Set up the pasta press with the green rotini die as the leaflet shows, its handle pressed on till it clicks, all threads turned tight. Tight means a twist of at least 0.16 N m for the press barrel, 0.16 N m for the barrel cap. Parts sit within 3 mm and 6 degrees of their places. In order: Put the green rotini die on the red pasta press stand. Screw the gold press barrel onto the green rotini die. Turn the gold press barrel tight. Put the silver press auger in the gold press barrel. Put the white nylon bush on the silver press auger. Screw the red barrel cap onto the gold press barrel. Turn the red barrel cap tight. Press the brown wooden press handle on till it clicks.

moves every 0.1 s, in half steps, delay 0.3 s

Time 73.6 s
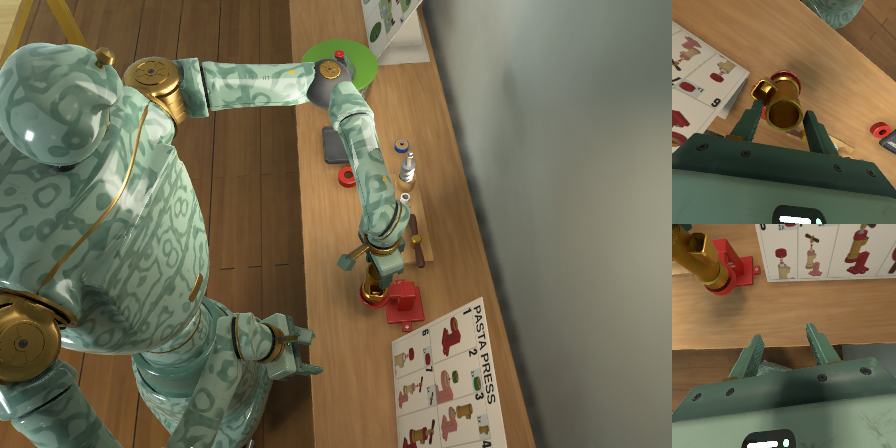C559 R492761329556582513523500403060e429726257 L523754370500600500462500592047e498683436

L500500500500544500490
L500500500500572500500
L500500500500592500500
L500498500500604500500
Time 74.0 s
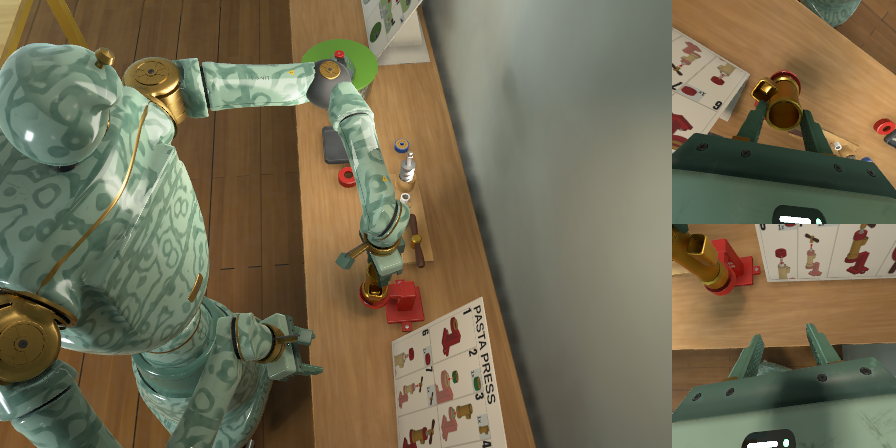C559 R492761329556582513523500403060e429726257 L523754370500600500476500597047e498684436

L500498500502606501500
L500498500502606501500
L500498500500606500500
L500498500500608500500
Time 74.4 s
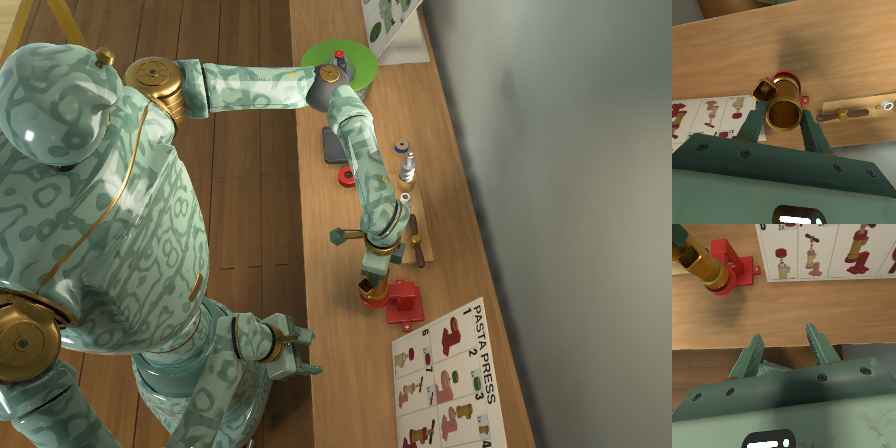C559 R492761329556582513523500403060e429726257 L523754370500600500548500588047e497688437

L498498499500608500500
L498498499500606500500
L498498499500608500500
L498498499500608500500
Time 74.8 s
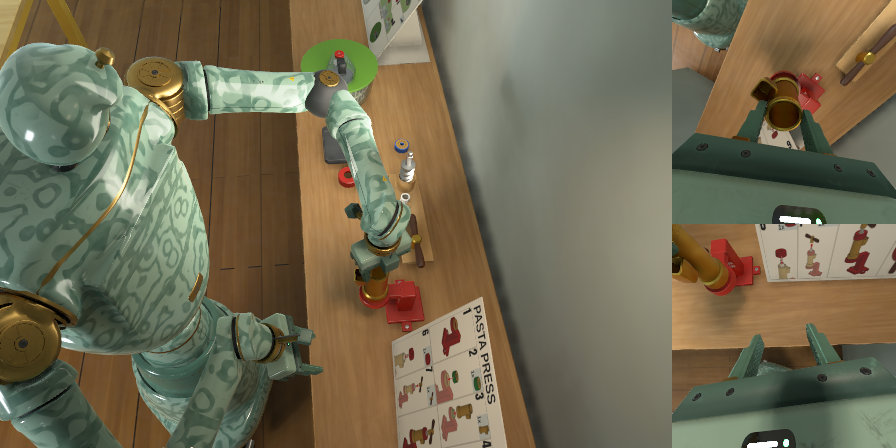C559 R492761329556582513523500403060e429726257 L523754370500600500596500527047e496692437

L498498499500608500500
L498498499500608500500
L497498501500608500500
L497498501502608501500
